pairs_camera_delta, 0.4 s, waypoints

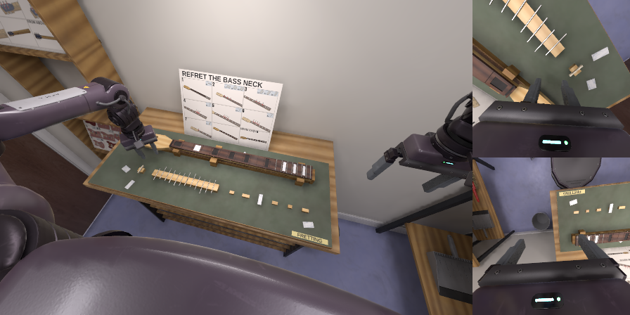R 380 52 418, 0 58 81, -96 -22 16, 110. L -353 -17 736, 0 58 82, -90 36 -25, 41. Base. Head 16 54. Camera 676, 0 -58 -82

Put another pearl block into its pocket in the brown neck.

R: position x=+0 y=+0 z=+0 | L: position x=-101 y=+35 z=+5 rotation rx=+0.1 ry=-13.0 rz=-17.9 | base forward=+0 left=+0 turn_left=+0.0
